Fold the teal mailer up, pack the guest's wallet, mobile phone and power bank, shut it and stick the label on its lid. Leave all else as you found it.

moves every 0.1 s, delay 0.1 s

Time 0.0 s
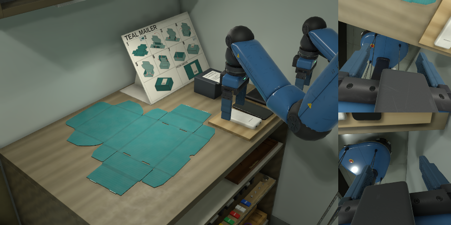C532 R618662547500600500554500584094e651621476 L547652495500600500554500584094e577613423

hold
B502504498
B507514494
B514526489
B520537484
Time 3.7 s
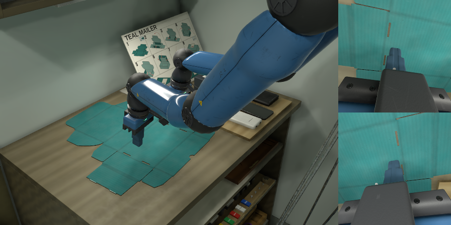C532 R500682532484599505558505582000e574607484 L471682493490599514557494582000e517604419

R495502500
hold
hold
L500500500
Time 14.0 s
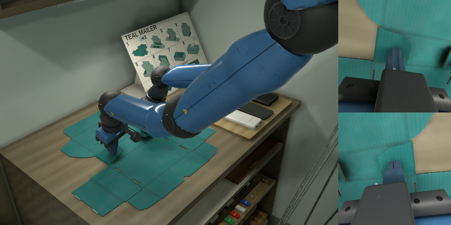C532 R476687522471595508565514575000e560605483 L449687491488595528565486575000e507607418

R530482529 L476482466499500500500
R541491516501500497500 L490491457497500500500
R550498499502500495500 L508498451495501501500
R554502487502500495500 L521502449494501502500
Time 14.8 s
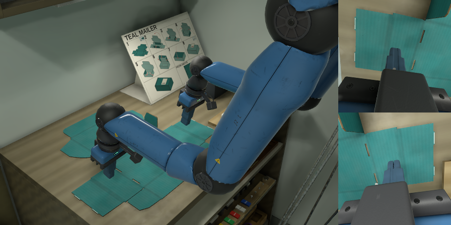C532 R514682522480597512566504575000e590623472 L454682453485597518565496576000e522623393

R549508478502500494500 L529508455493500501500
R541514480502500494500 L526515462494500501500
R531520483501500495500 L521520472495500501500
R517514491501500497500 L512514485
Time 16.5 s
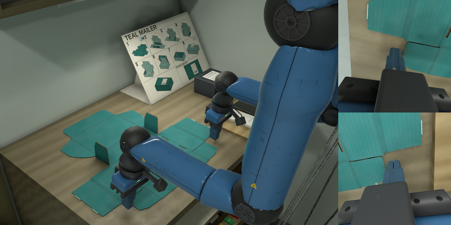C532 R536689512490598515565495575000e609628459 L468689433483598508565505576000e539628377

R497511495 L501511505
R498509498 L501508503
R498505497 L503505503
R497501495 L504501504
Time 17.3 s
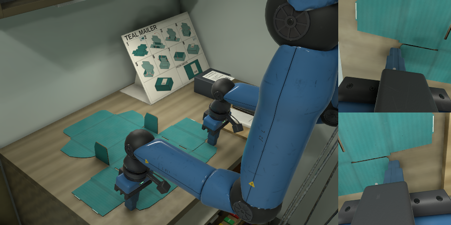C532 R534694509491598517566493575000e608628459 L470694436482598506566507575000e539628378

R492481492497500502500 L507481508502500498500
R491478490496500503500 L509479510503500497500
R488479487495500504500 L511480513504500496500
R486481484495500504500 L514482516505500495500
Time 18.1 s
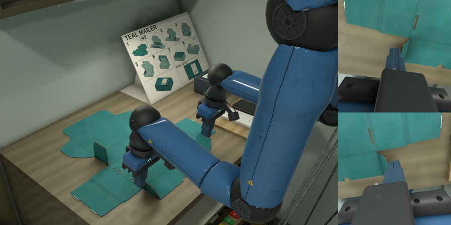C532 R527679500486599510566501575000e606628459 L477679444489599512566498575000e539628379

R479504475495500504500 L521504524505500496500
R480511476495500505500 L521512523505500495500
R483519480496500504500 L517519519504500497500
R487524485 L513524515503500498500
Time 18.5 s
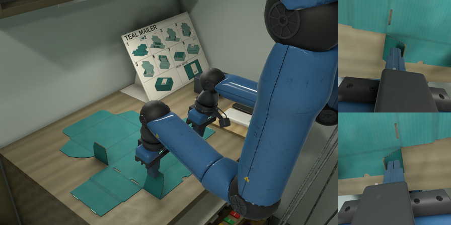C532 R517681490480598503566511575000e603628460 L486681455494598519566489575000e539628381

R492524491499500501500 L508524509
R496521495 L504520505
R499512498 L502512502
R501501501 L500501499
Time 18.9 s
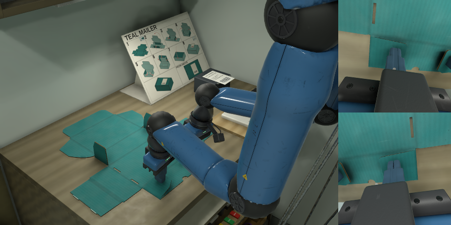C532 R513691485478598501566514574000e602627460 L490691460496598521565486574000e539628382

R508486509 L493487491
R515473518 L484474483
R523474526 L477474474
R525483531500498500500 L475482469500501500500
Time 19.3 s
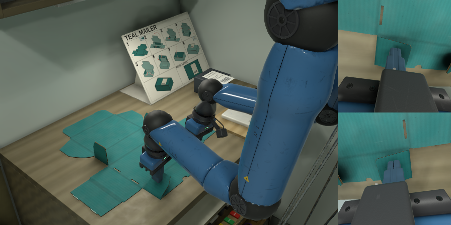C532 R516686489478598501566514574000e604628459 L487686456496598522565486574000e539628380

R508492531501492501500 L486491476499508501500
R488498529502485501500 L499498485498516502500
R478501527502482501500 L504501489498518502500
R476501524502482502540 L505502490498518502500
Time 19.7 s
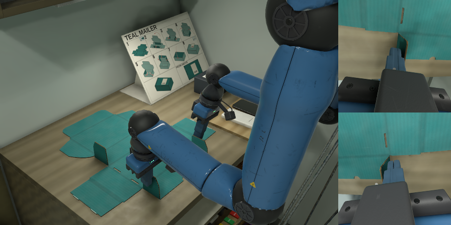C532 R520681502477597500556514582000e602627462 L481681446497598521574488566000e540628378

R476500516502482502540 L506502490497519502500
R477500507502482502540 L507500490498519502500
R476500498502481502540 L507500490498518501500
R474499490502481502540 L508501490498518501500
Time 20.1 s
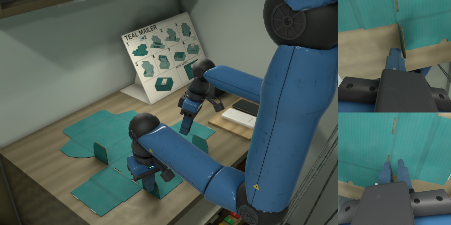C532 R509682510475597495530513594021e592624470 L484681441500598519590492542000e542628376

R472499483502482502540 L508501491498519502500
R472500480502482502540 L509501492498519502500
R474501478501482502540 L510501494498518502500
R475501477501482503500 L510501494498518501500
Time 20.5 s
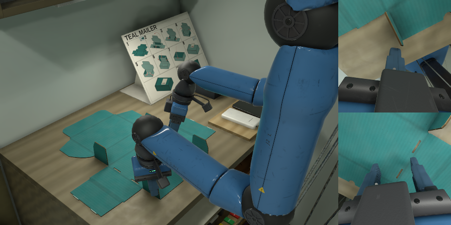C532 R497682503474596490502510599068e583621472 L487682437503599515599495515000e544628374

R475502476502482503500 L510501494499518501500
R476503475502482502500 L510501495499518502500
R477504474501482502500 L510501496498519502500
R478505475501482502500 L509502498498519502500
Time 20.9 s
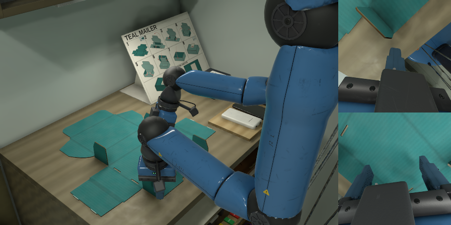C532 R486683493475596485474508596094e575618471 L492682435504599512599498488000e546628372

R481508479502482502500 L507502500498518501500
R485510483502482502500 L506502503498518501500
R491511489501481502500 L505502506498518502500
R496511495501481503500 L504502507498518502500
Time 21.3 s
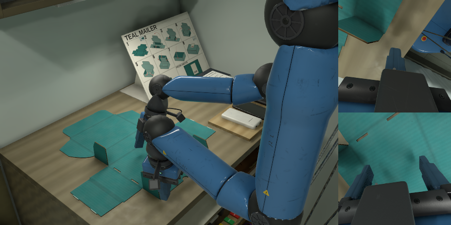C532 R477687483477595481448504585094e565613471 L495683435505600508592499460000e546628371

R499511498502482503500 L502502509499519501500
R500511499502484502500 L502502510499517501500
R500509500501490501500 L501501507499510501500
R500508500
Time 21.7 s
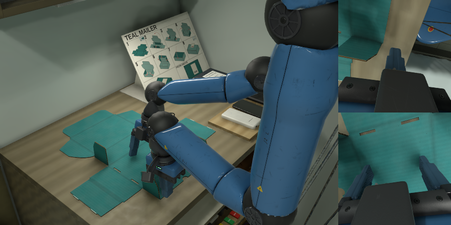C532 R476692481479595477426500568094e560609472 L496684439504600504577500436000e544628374

R500508499 L500500500
R501511499 L500500500500500500500
hold
hold
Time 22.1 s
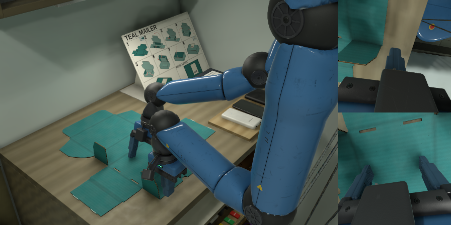C532 R476693482480595477425500566093e558606473 L497684439503600504575500434000e544628374

R501511499
L498501501
L497501502
L489501505
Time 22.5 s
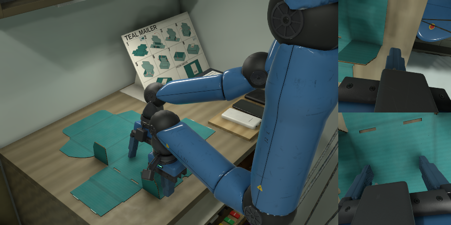C532 R476693482480595477425500566093e558607473 L497684439503600504575500434000e544628374

L482501509
L482496512
L484489513
L485486513500501500500
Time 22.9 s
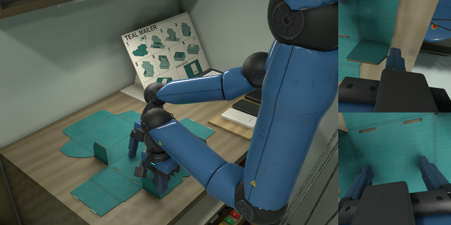C532 R476693482480595477425500566093e558607473 L491684442503600504575500434000e540628379

L482487515
L479490517
L478493519
L478498519
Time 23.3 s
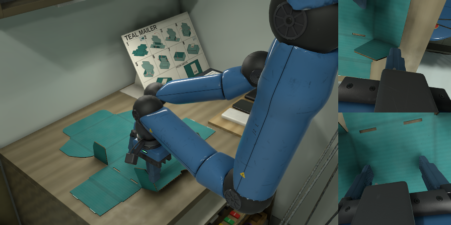C532 R476693482479595477425500566093e557606473 L486677447504600503575499433000e534627385

L479504518
L481509515
L484512513
L487515511
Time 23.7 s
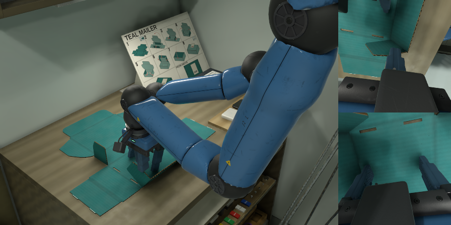C532 R476693482479595477425500566093e557606474 L478674454503600504575501434000e528625392

L489517509
L491520507
R501508499500500499460 L493521505
R501491498499500499460 L498519501
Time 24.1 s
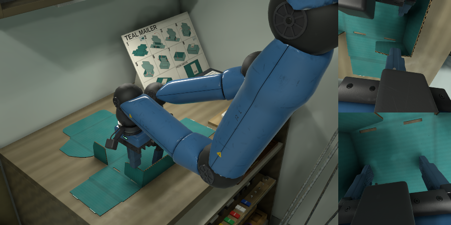C532 R476693482479595477425500566093e557606473 L472676460502600505575502433000e523622397

R502471497499500499460 L502517497
R500454498499500499460
R503452495499500499460
R513460487499501499472
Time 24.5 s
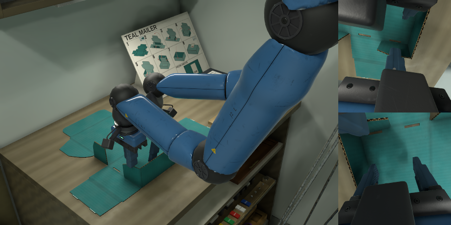C532 R476681481481595476425502566062e562611472 L470677461502600505575502433000e522622399

R522473479499501498500
R527495475498500498500
R527515475
R518532483
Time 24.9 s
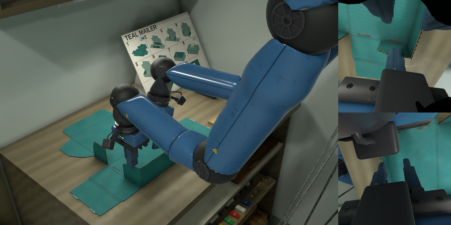C532 R485670473482595475425503566034e572617467 L470677461502600505575502434000e522622399

R507540493500500499475
R501537499
R499530500
R500524500
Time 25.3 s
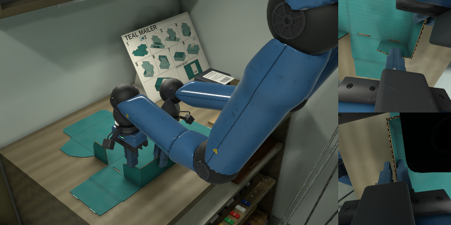C532 R490686469483595474425504566009e576620465 L470677461502600505575502434000e522622398

R501516500 L505512494
R500511500 L504498495500500500500
R499508500 L500482499502500502540
R499508500 L486474512504500504540
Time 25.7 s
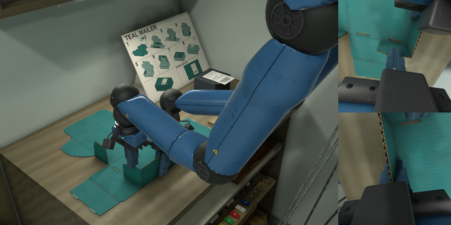C532 R490692469483595474425504566010e576619465 L471676460502600505575502434000e523622398

R500510499 L473478524505500505540
R500511499 L464492531505500505540
L460503534504500505540
L460512534504500505540
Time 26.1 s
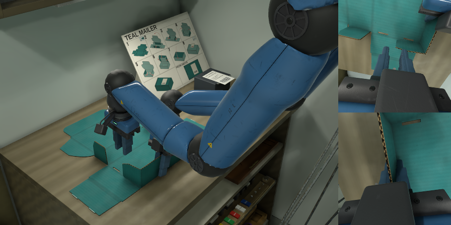C532 R490693469482595475425503566010e575619465 L462667469494599512574512434031e517619403

L463517532505500505540
L469518527505500505535
L475516521504499504500
L486510512
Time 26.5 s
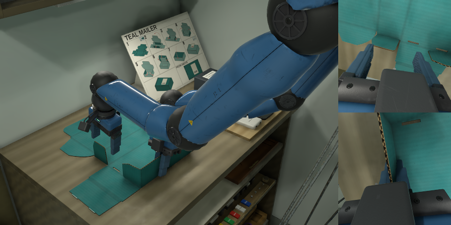C532 R490693469482595475425503566010e575619465 L446673482487598518573522435088e507610413

hold
L498503501
hold
hold
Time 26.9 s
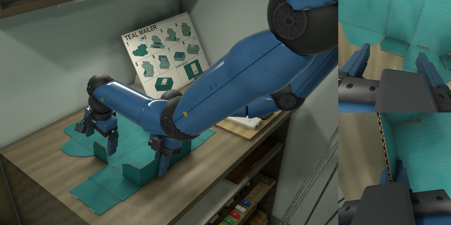C532 R490693469482595475425503566009e575619465 L443675485485597520573524436094e505607416

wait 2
L498502501
L497504502
L496504502
hold
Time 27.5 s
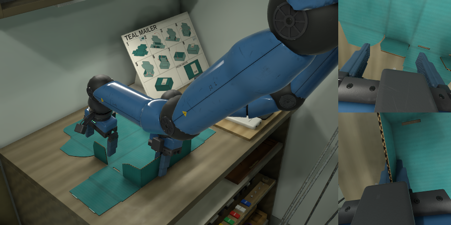C532 R490693469482595475425503566010e575619465 L443676485485597520573524436094e505607416

hold
L498502501
hold
L498506501
L499516501499501499500
L499524502498502498500
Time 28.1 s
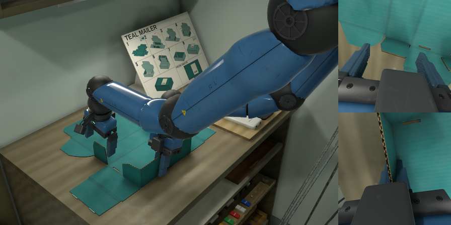C532 R490693469482595475425503566010e575619465 L442677485485597520573524436094e504606416

L499526503498502498500
L502518499498501498500
L508502493498500497500
L512490488497500497500
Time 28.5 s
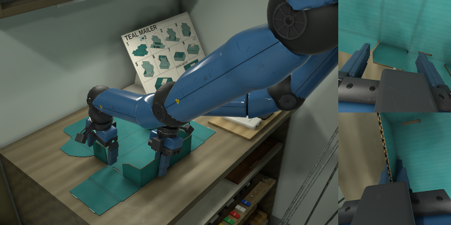C532 R490693469482595475425503566009e575619465 L444686485489598517572520434094e502603419

L514486486496500496500
L516488484495500495500
L518492482494500494500
L519496481494500493500
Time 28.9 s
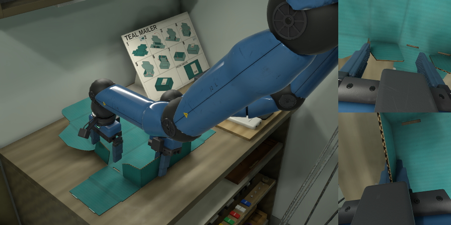C532 R490693469482595475425503566009e575619465 L449678480493599513573514433094e507610414

L519501481494500493500
L518506482494500493500
L517510483494500493500
L516514484494500494500
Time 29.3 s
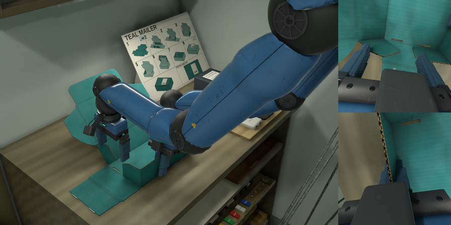C532 R490693469482595475425503566010e575619465 L455675474498600509573508433094e510613411

L514517486
L512520487496500495500
L511522488
R500510499498500498515 L508522490496500495484
